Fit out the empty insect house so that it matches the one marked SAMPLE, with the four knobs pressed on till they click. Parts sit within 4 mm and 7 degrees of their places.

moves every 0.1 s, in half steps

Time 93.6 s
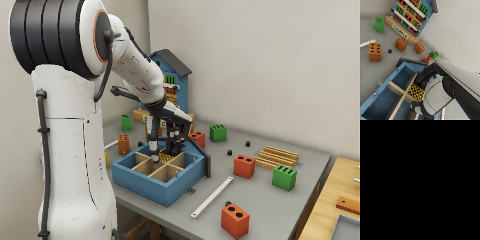C523 R485620465495599489554512584063t521524677i534608678m509608678r486558586l469556578e465514346

Rr500498505l500501504
Rl500501504
Rr500500503
R501496497m500501499r500501502
R502484499r500501502l501499501
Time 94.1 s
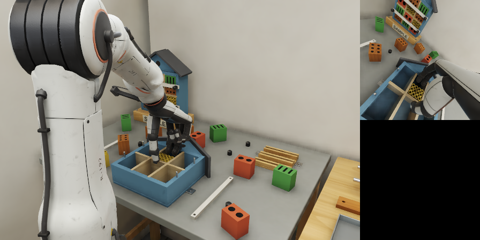C523 R485620465495599489554512584064t521524677i534609678m509609678r486556592l469556584e465514346

R501470504r500501502
R495464525503502501500
R487468552504506499500m500500501
R482478577503510498500
R477486595503510498500
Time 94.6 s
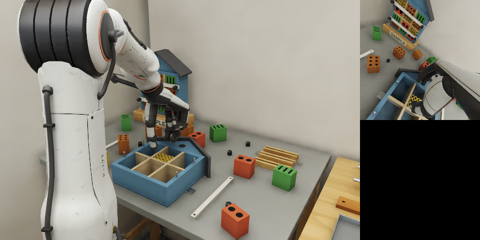C523 R483612476495599491557510581064t521524677i534609678m509610678r486557594l470555584e465515353

R476492603505510497500
R474494604507512496500
R474498604508512497500
R475500606508512497500
R476502603508512497500
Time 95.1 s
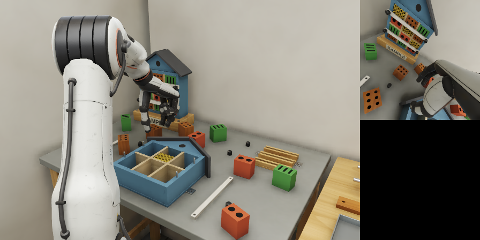C523 R477612505497600495566506575064t521524677i534609678m509610678r486557594l470555584e462524379

R476504603509510496500
R478510592507510496500
R481518576505508497500
R489522548506504498500
R495524521
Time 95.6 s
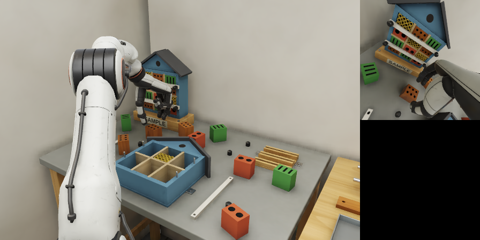C523 R472616528499600498572502569064t521524677i534609678m509610678r486557594l470555584e459540400

R499518506504500499500
R500510500
R501502497
hold
hold
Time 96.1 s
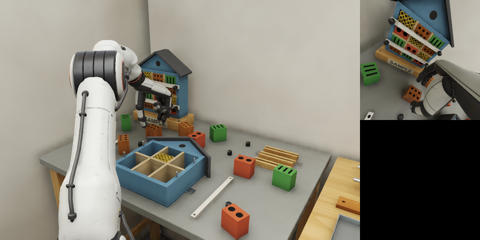C523 R471619530500600500572500569064t521524677i534609678m509610678r486557594l470555584e458541400

hold
hold
R501508497t500505500i500495500m500495500
R501520497m500494500
R501532497t500505500i500495500m500494500
R499532498t500504500i500494500m500494500
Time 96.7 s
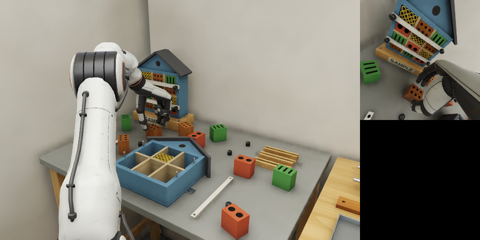C523 R471623530500600500572500569055t521528677i534604678m509604678r486557594l470555584e458541401

R499524498t500504500m500494500
R499512496t500504500i500494500m500494500
R499504496t500504500i500494500m500494500
Rt500504500i500494500m500494500
Rt500505500i500494500m500494500
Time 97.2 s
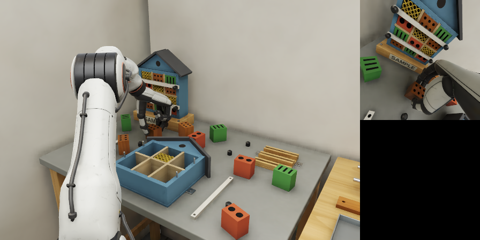C523 R471628529500600500572500569040t521534677i534595678m509595678r486557594l470555584e458542402

R501496497t500505500i500494500m500494500
Rt500503499i500498499m500498499
Rt501509498i499497499m500496498r500500498l500500498
Rt501515497i499495498m500494497r500500496l501500496
Rt501516496i499493498m500493497r500500496l501501496
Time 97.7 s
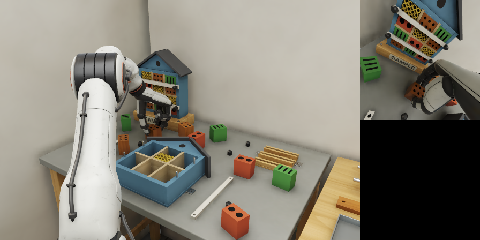C523 R471628529500600500572500569036t521535677i534593678m509592678r486557592l470555583e458542402

Rt501516496i499492498m500492497r500500496l501501496
Ri499492498m499491497r500500496l501501496
Rr500500496
R499494498t501516497r500501496l500501497
Rm500492497r500501496l500501497
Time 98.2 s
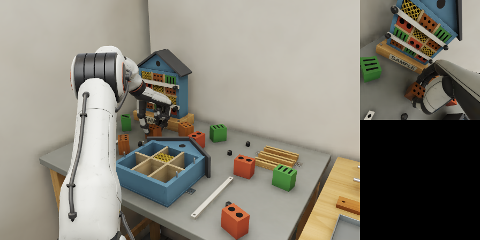C523 R471627530500600500572500569035t521536676i534592678m509592678r486557585l470557576e458542402

hold
Rr499501497l500501497
hold
R501488497r499502498l500501498
R501470497
R502446492
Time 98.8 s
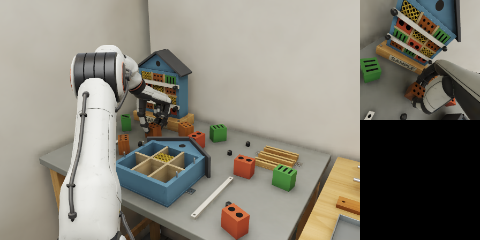C523 R471625530500600500572500569035t521536677i534592678m509592678r486559581l469559573e458541401

R504424485r500502498
R511414466500498500500
R518412444500494500500
R528422421500492500500
R534444404498490501500
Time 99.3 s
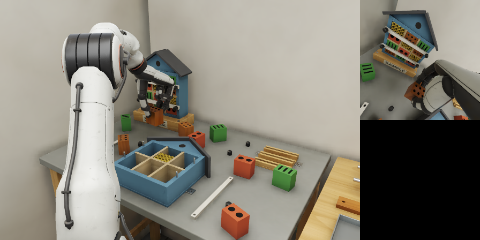C523 R475604518500600501570499572035t521536677i534592678m509592678r486561579l469559572e461529387

R538468395498490501500
R537484391498490501500
R539496387497490499500
R539500389497490499500
R538506395497490499500
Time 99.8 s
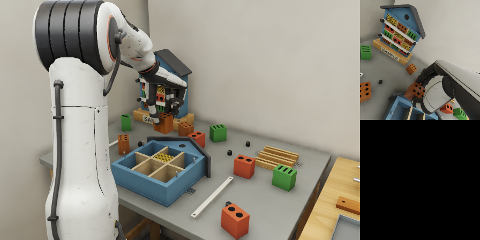C523 R485600489500600501562499578035t521536677i534592678m509592678r486561579l469559572e464516357

R533512406497490499500
R524520428497494499500
R515526458498496501500
R507524481
R503514493
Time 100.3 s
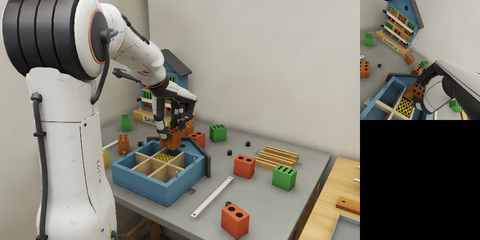C523 R491606473499600501557500582035t521536677i534592678m509592678r486561579l469559572e464513343

hold
R502500499
hold
R501498497
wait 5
R502500499
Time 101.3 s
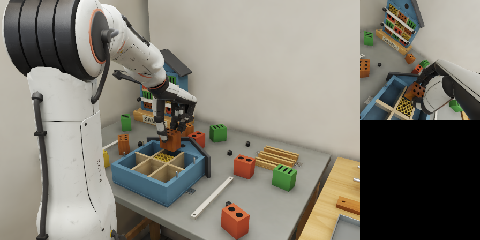C523 R491606473499600500557500582035t521536677i534592678m509592678r486561579l469559572e464513344

hold
hold
hold
R501500497
R502504499
R503508501497498499500
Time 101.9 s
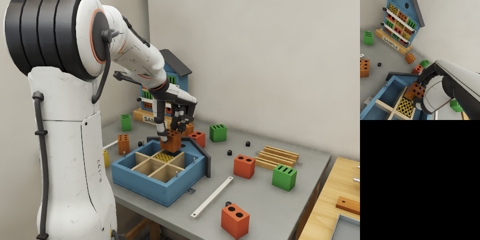C523 R491608473499600500557500582035t521536677i534592678m509592678r486561579l469559572e464513344

R503510501
R503508501
R502504499
R501504497
R501506497
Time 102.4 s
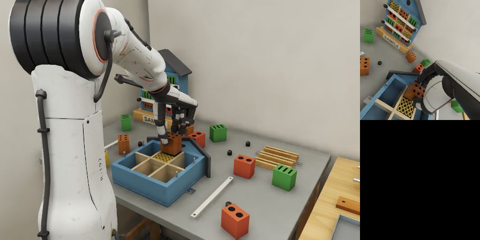C523 R491610473500600499557501582035t521536677i534592678m509592678r486561579l469559572e465514346

R501508497
R501508497
R501510497
R501510497
R501510497
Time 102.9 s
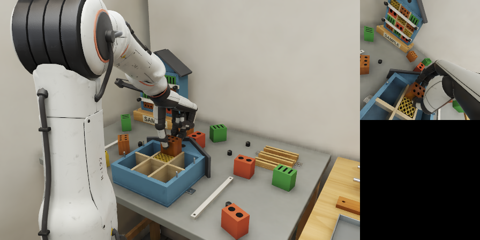C523 R491613473500600499557501582035t521536677i534592678m509592678r486561579l469559572e465514347

R501508497
R501508497
R502508499
R502510499
R501510497
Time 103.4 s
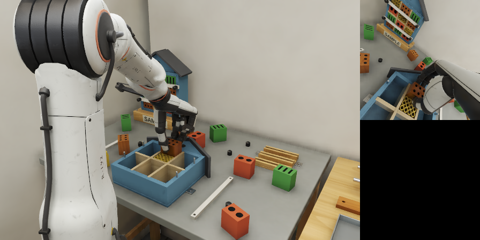C523 R491616473500600499557501582035t521536677i534592678m509592678r486561579l469559572e465514348

R501508497
R501508497
R501508497
R501508497
R501504497
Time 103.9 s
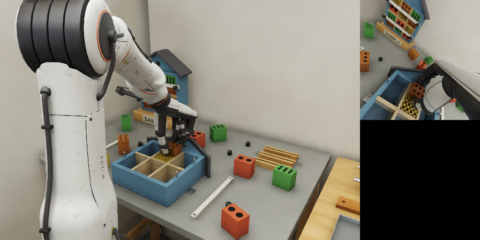C523 R491619473500600499557501582035t521536677i534592678m509592678r486561579l469559572e465514349

hold
hold
R501498497500500500500
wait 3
Rt500510498i499496499m500495499
R502500499t500502500i500499500m500499500
R502502499t500499500i500501500m500501500
Rt500499500i500502500m500502500
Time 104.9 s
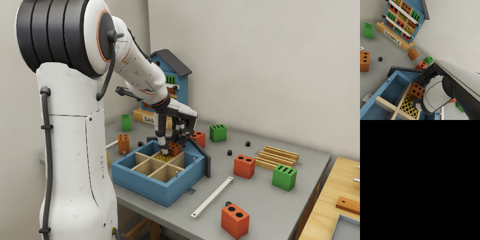C523 R491619473500600500557500582038t521533677i534592678m509592678r486561579l469559572e465514349

R501502497t500499500i500503500m500503500
Rt500499499i500504500m500504500
Rt500494499i500511500m500511500r500498503l500499502
Rt500489499i500518500m500518500r500499505l500498505
Rt500492500i500520500m500519500r501496507l501496506
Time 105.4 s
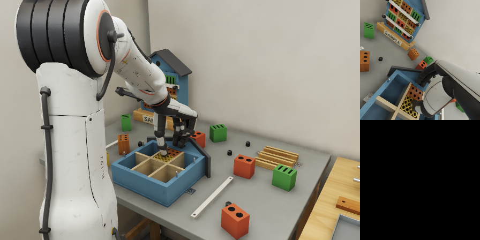C523 R491619473500600499557501582060t521525676i534607678m509607678r486559583l469557576e465514349

Ri500511500r500498508l501498507
Ri500500501m500501500r500500506
Rm500496500r499500506l501500505
Ri500496500m500495500r500500503
Rr500500503
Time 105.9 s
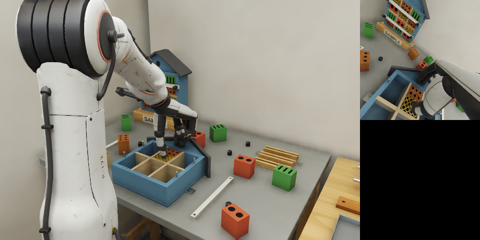C523 R491619473500600499557501582065t521523676i534609678m509610678r486557592l470555583e465514349

R502490499r500500502l500500501
R505476497
R518466495498500501500l500500501
R547468490
R577478489497498502500
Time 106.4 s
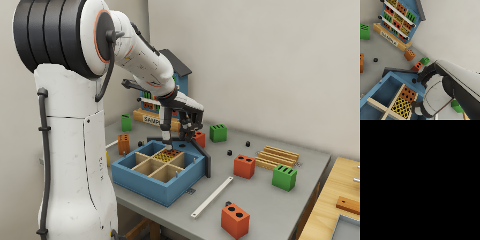C523 R498613472499600498557502582065t521523676i534609678m509609678r486557594l470555585e465514347

R599486486496498505500
R614492483495500503500
R619494483495500503500
R619498483495500503500
R619502483496498501500
